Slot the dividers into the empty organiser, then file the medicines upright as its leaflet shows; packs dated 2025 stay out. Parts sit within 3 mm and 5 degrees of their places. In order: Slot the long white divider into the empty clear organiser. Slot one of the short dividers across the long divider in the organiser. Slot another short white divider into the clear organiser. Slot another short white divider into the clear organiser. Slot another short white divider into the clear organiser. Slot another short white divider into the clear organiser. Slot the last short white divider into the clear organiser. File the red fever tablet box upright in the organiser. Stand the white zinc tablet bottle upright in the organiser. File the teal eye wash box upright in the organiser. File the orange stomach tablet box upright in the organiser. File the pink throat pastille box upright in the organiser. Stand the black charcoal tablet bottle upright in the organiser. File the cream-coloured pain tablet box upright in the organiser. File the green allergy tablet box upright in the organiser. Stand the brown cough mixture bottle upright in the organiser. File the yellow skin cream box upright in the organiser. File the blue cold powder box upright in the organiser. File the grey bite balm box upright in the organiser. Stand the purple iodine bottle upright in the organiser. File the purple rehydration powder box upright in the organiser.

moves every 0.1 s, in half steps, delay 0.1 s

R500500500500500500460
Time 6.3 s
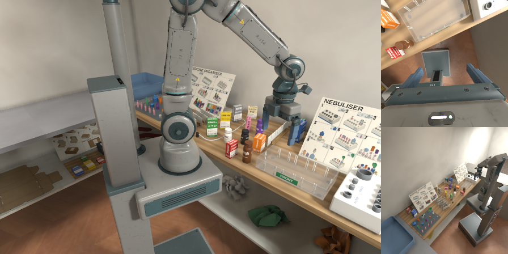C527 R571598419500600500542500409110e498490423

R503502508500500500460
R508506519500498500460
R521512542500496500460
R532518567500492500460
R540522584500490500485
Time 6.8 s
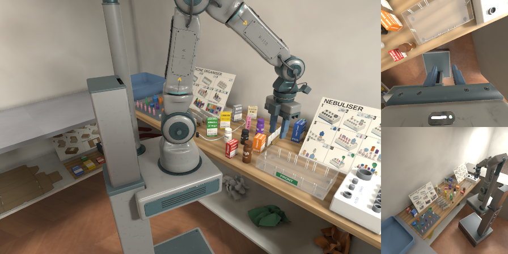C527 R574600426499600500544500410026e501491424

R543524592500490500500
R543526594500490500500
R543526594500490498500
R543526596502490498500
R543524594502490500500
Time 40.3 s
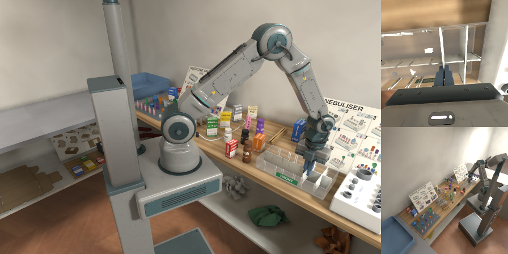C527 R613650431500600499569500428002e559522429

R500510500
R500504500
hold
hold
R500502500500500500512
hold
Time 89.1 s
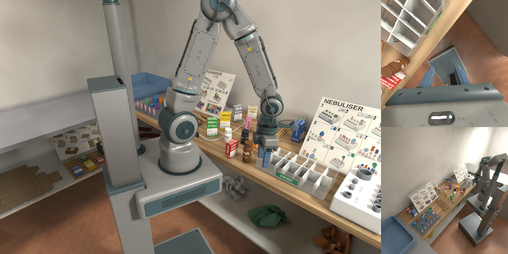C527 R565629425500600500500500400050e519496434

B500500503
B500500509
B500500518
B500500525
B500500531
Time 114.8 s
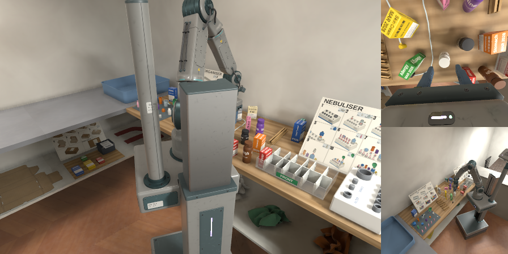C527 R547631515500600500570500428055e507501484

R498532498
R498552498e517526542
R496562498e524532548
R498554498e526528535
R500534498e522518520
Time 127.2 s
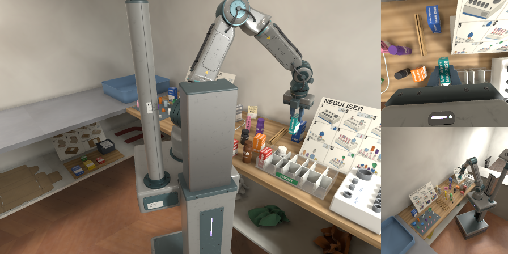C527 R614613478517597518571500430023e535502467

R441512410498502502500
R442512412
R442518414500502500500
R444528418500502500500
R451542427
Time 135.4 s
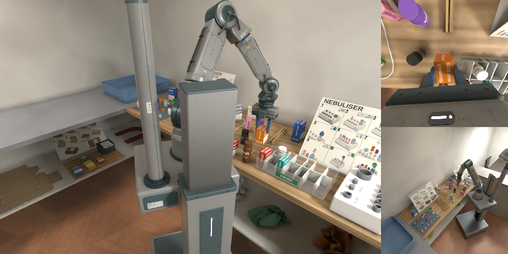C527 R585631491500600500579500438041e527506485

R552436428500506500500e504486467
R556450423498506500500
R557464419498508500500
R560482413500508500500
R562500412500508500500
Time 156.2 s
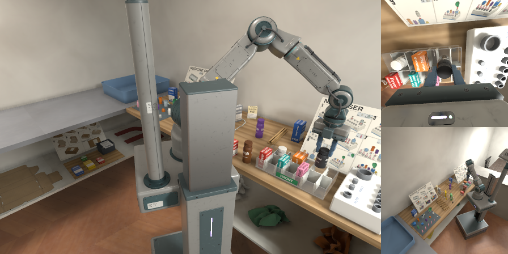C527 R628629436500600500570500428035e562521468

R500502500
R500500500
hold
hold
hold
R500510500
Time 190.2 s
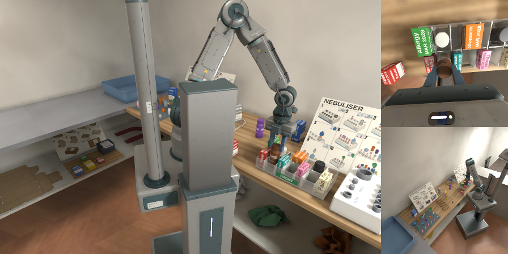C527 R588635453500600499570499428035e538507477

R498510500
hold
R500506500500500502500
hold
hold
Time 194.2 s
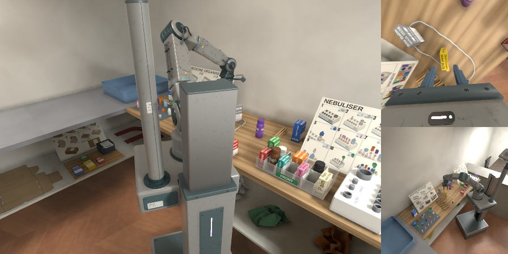C527 R548624554500600500493500400044e482524513

hold
hold
R502514498
R502532498
R502554500500498500500
R502566500
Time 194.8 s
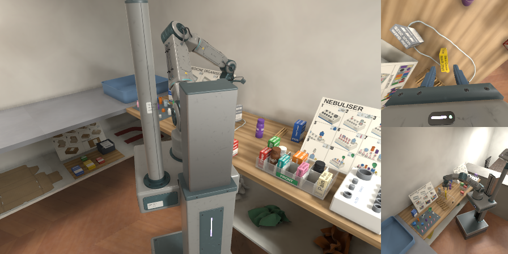C527 R548628553500600500493500400044e482526514

R502556500
R500536500
R500518500
R500508500
R500502500
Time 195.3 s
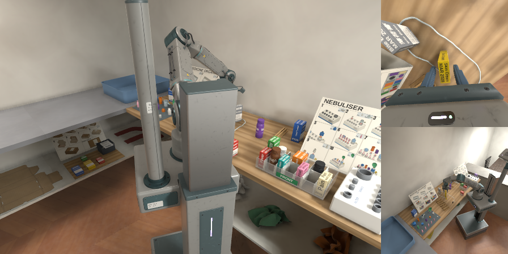C527 R548640553500600500494500400044e485531518

hold
R500500500500500500476
R500500500
hold
hold
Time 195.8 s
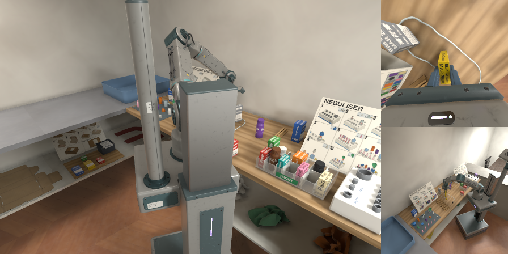C527 R548640553500600500494500400023e485531519

R500496500
R500484500500500500495e494496497
R500468500e491488489
R502444498500498500500e492472479
R507424489500494500500e494460468
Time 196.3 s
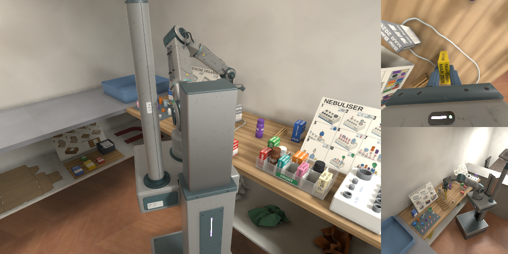C527 R548636553500600500494500400023e484530517

R518418468500486500500e503450459
R532428444500482500500e515448456
R544442428500480500500e527450457
R551456418498480500500e533456458
R554468411498480500500e538460459
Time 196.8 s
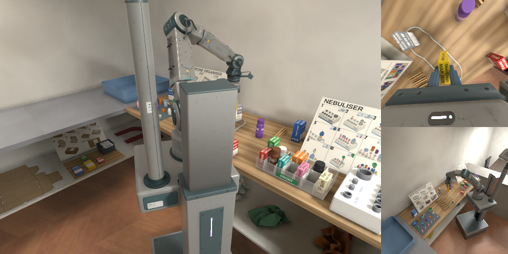C527 R556617540500600501509500400023e486517507

R556472409500480500500e540464461
R556474409500480500500
R554474409498480500500
R556476409498478500500
R556476409500478500500
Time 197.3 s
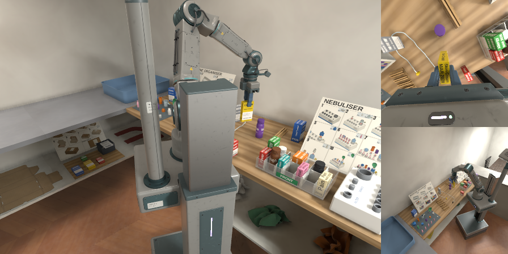C527 R571609516500600500528500404023e497507495

R556476409500480500500
R554478409498480498500e539486467
R554484409498480498500e539492473
R556490407498480500500e546496477
R557500405500480500500e554500480
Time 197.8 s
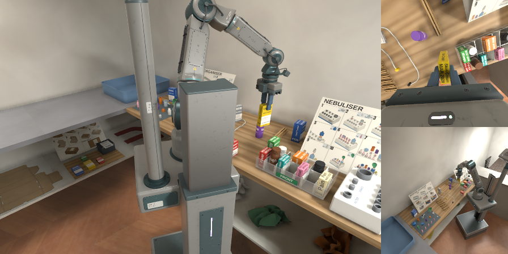C527 R586604491500600500546500411023e509502485

R558508409500480500500
R556518409498480500500
R554528411498480498500
R549536418500480498500
R542540429500482500500
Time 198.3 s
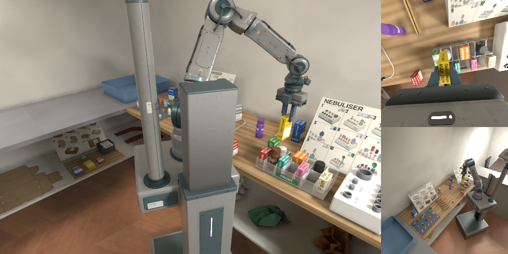C527 R602609466500600500562500422023e526503480

R529536452500486500500
R514526478500490500500
R503514494500496498500
R500508498
hold
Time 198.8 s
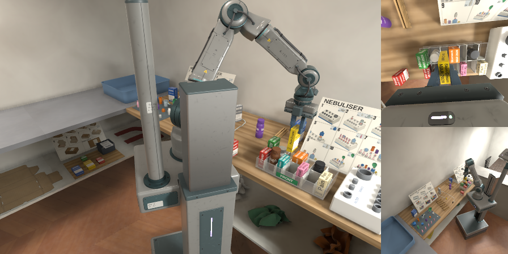C527 R607616458500600500569500428023e537507478

R500502500
hold
hold
hold
R500514500
R500530502
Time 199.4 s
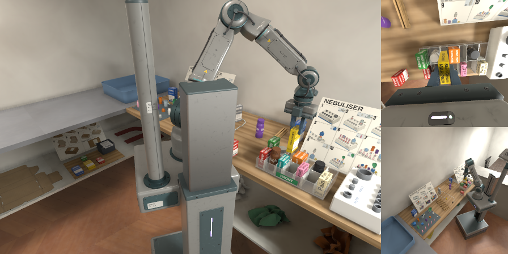C527 R607617458500600500569500428023e538508478

R500540502e522520516
R498544500500502500500
R500544500
R500544498
R500550500
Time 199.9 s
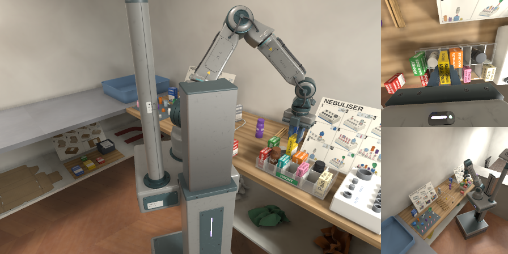C527 R607628458500600500569500427023e543512481

R500554500
R500542500
R500526500
hold
R500504500
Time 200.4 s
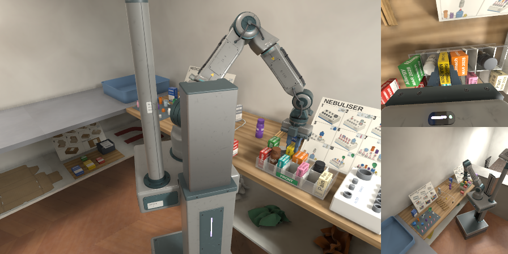C527 R607639458500600500569500427023e550517482

hold
hold
R500502500500500502513
hold
hold
hold
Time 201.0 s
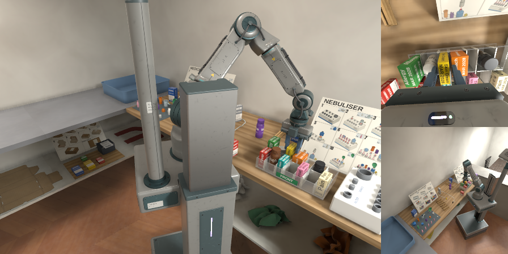C527 R607639458499600500569501427036e550518482

R500492500
R500480500
R499458506
R498434516
R500422534498498498500e445470510
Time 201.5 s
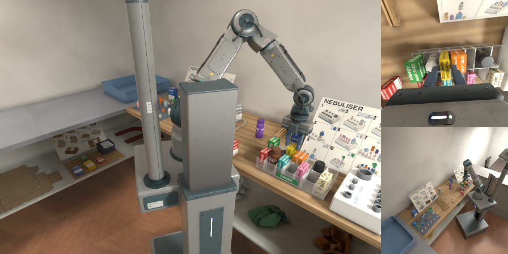C527 R607633459499600500569501427036e547515482

R498426555e444476517
R497442577500500500526e450486522
R498460591
R501474599500498502500
R508482602
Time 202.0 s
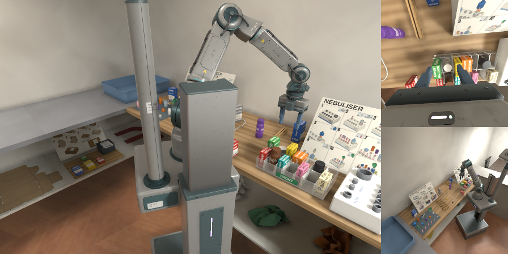C527 R606617477500600500569500428062e534510486

R521486598
R539488592
R556488582
R571488570e542550533
R581488559502498498500e553556526
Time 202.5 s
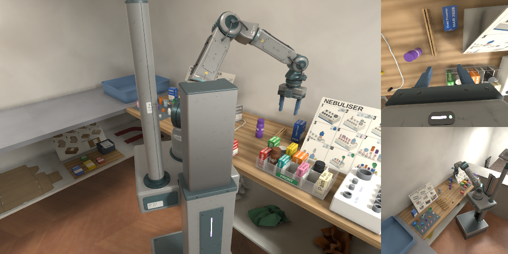C527 R616613502499600499570500428062e535517496

R588492550
R590498544
R585504539
R566510529
R538514516
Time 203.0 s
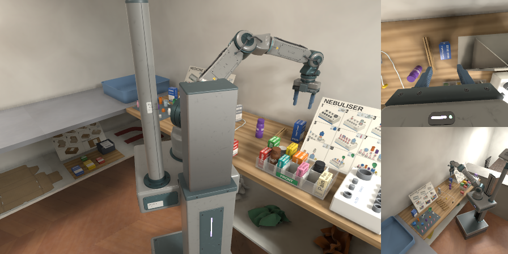C527 R639612515500600499571500429062e552534499

R517512506
R506510501
R502506502
hold
R498500500
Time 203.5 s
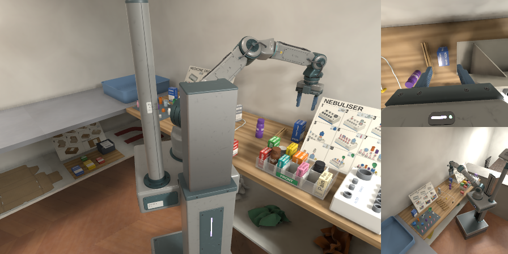C527 R643615517500600500570500429062e558540499

hold
hold
hold
R500514500500498500500
R498532500
R496560500500498500500
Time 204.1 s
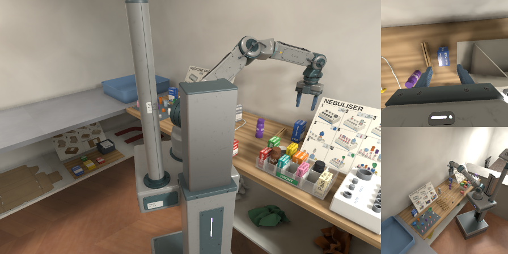C527 R642616517500600500571500429062e558540499

R494580501500496500500
R496584500e508536517
R498576500
R498556500
R500534500
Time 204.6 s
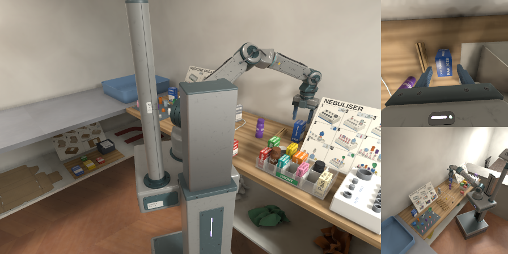C527 R642635517500600500572500431062e559548502

R500516500
hold
hold
R500500500500500500476
hold
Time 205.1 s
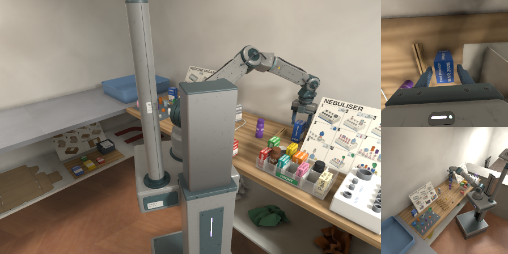C527 R642640517500600500572500431062e560550503

hold
hold
R500498500
R500486500500500500495
R500468500
R498444500
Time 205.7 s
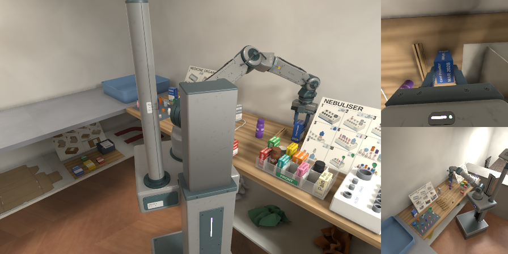C527 R642639517500600500572500431041e560550503

R498426500
R500416500
R500414498
R495418489e487466489
R489422477e481462490
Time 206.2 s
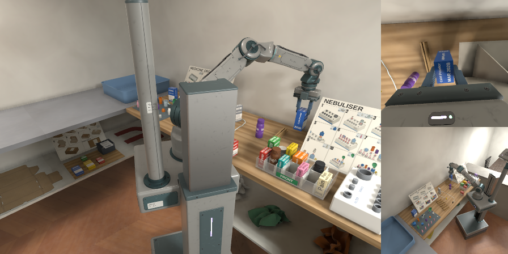C527 R642620517500600500572500431041e557541500

R479426458
R469428439
R461432428500502500500
R459436424
R461442422498502502500
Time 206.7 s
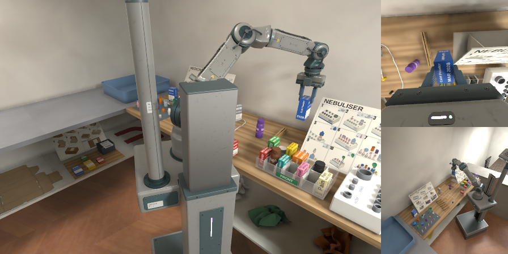C527 R635600504501600501572500430041e549525494

R459446420
R456454414
R453466411
R453484409e462460464
R453502409500502500500
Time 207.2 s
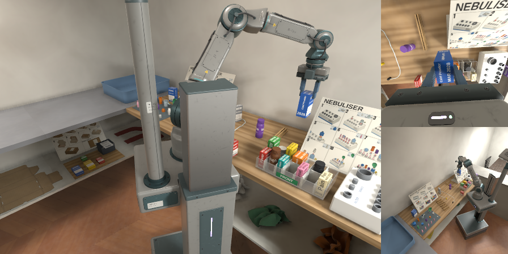C527 R623587481500600500571500430041e537510483

R453520411
R456534412
R458546416498502500500
R459552420
R459558424
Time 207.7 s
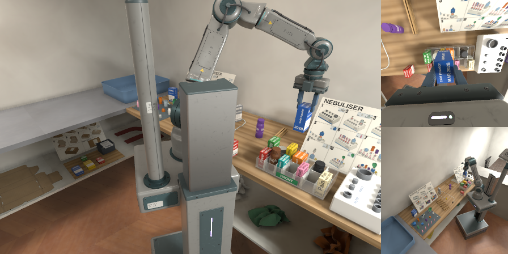C527 R611593457500600500570500429041e531502473

R463564428
R471570441500502500500
R477572454e532516500
R485554474
R493532491
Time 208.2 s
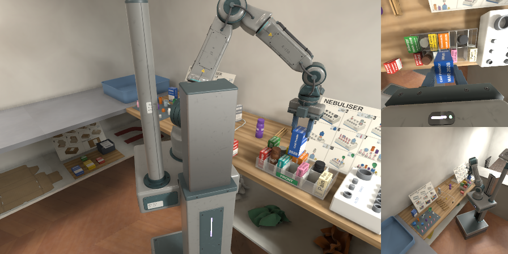C527 R602611440500600500570500428041e536503469

R498514498
R500508500
R502504500
R500502500
hold
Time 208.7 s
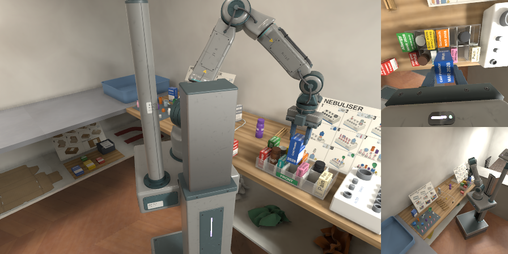C527 R602616439500600500569500428041e538504470

R500500500
hold
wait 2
R500514500
R502528500500502502500
R502540500
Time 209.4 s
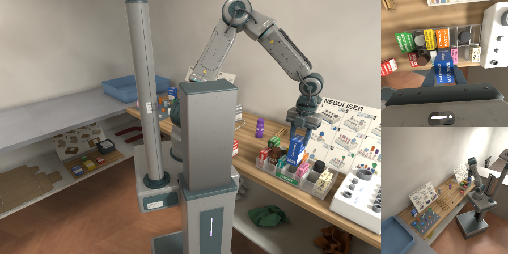C527 R602619439500600500569500428041e539505470

R500544502
R500544500
R500544500
R500550500
R500552500
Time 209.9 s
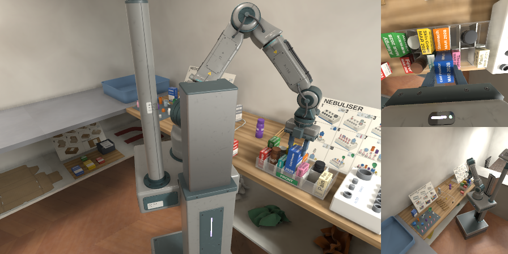C527 R602631439499600500569501427041e547510471

R500540500
R500524500
R498512500
hold
R500504500
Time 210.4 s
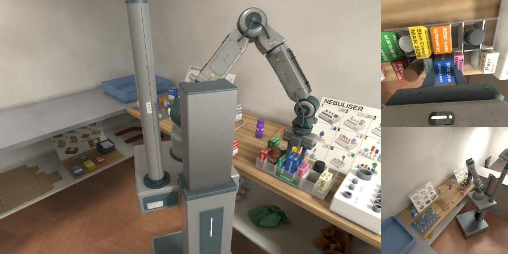C527 R602638439500600500569500427041e553514471

hold
hold
R500504500500498500513
hold
hold
hold
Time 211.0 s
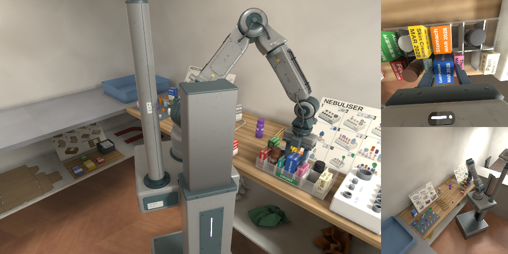C527 R602639439500600500569500428054e553514470

R500490500
R500478500
R498464504
R497450510498502500500e465480514
R494450533498504500500e456478523
